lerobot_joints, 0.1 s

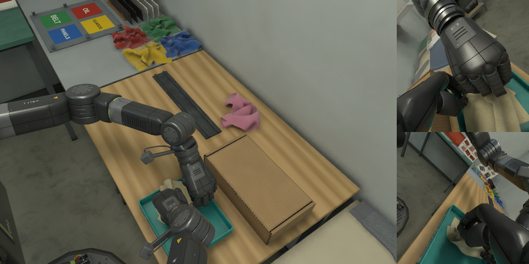R joints 118 55 -129 111 -37 36 107, 413 -143 65, 7 18 -98, -1 98 17, 0, tips 15 51 120, 21 56 125, 3 57 125, -13 52 122, -28 54 110. L joints 84 1 -77 64 92 -67 -31, 504 -143 66, 0 5 -100, 0 100 5, 0, tips 16 -46 121, 21 -60 125, 5 -55 124, -13 -54 122, -28 -55 109. Torso joints 258. Base. Camera 286 -503 841, 35 55 -76, 84 -54 0
{"right_j1.pos": 117.7, "right_j2.pos": 54.8, "right_j3.pos": -129.0, "right_j4.pos": 111.1, "right_j5.pos": -36.8, "right_j6.pos": 35.8, "right_j7.pos": 107.2, "right_grip.pos": 0, "right_thumb_x.pos": 14.7, "right_thumb_y.pos": 51.4, "right_thumb_z.pos": 119.6, "right_index_x.pos": 21.4, "right_index_y.pos": 55.9, "right_index_z.pos": 124.9, "right_middle_x.pos": 2.8, "right_middle_y.pos": 56.9, "right_middle_z.pos": 124.8, "right_ring_x.pos": -12.6, "right_ring_y.pos": 51.7, "right_ring_z.pos": 121.8, "right_little_x.pos": -28.0, "right_little_y.pos": 53.6, "right_little_z.pos": 109.6, "left_j1.pos": 84.1, "left_j2.pos": 0.6, "left_j3.pos": -76.5, "left_j4.pos": 63.8, "left_j5.pos": 92.1, "left_j6.pos": -67.5, "left_j7.pos": -31.4, "left_grip.pos": 0, "left_thumb_x.pos": 16.4, "left_thumb_y.pos": -46.5, "left_thumb_z.pos": 121.4, "left_index_x.pos": 21.0, "left_index_y.pos": -60.2, "left_index_z.pos": 125.1, "left_middle_x.pos": 4.5, "left_middle_y.pos": -55.1, "left_middle_z.pos": 123.7, "left_ring_x.pos": -12.5, "left_ring_y.pos": -53.7, "left_ring_z.pos": 121.6, "left_little_x.pos": -27.9, "left_little_y.pos": -55.2, "left_little_z.pos": 109.5, "t1.pos": 257.7, "forward.pos": 0.0, "left.pos": 0.0, "turn_left.pos": 0.0}

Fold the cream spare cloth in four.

{"right_j1.pos": 116.2, "right_j2.pos": 57.1, "right_j3.pos": -128.4, "right_j4.pos": 110.1, "right_j5.pos": -36.2, "right_j6.pos": 37.6, "right_j7.pos": 104.4, "right_grip.pos": 0, "right_thumb_x.pos": 18.5, "right_thumb_y.pos": 68.8, "right_thumb_z.pos": 110.0, "right_index_x.pos": 20.0, "right_index_y.pos": 40.3, "right_index_z.pos": 117.6, "right_middle_x.pos": 4.1, "right_middle_y.pos": 48.8, "right_middle_z.pos": 120.8, "right_ring_x.pos": -12.6, "right_ring_y.pos": 51.6, "right_ring_z.pos": 121.8, "right_little_x.pos": -28.0, "right_little_y.pos": 53.6, "right_little_z.pos": 109.6, "left_j1.pos": 85.7, "left_j2.pos": -1.7, "left_j3.pos": -80.0, "left_j4.pos": 60.9, "left_j5.pos": 94.4, "left_j6.pos": -65.2, "left_j7.pos": -31.8, "left_grip.pos": 0, "left_thumb_x.pos": 18.4, "left_thumb_y.pos": -67.9, "left_thumb_z.pos": 110.2, "left_index_x.pos": 19.9, "left_index_y.pos": -42.4, "left_index_z.pos": 118.1, "left_middle_x.pos": 4.3, "left_middle_y.pos": -51.0, "left_middle_z.pos": 121.5, "left_ring_x.pos": -12.5, "left_ring_y.pos": -53.6, "left_ring_z.pos": 121.7, "left_little_x.pos": -28.0, "left_little_y.pos": -55.2, "left_little_z.pos": 109.5, "t1.pos": 258.2, "forward.pos": 0.0, "left.pos": 0.0, "turn_left.pos": 0.0}
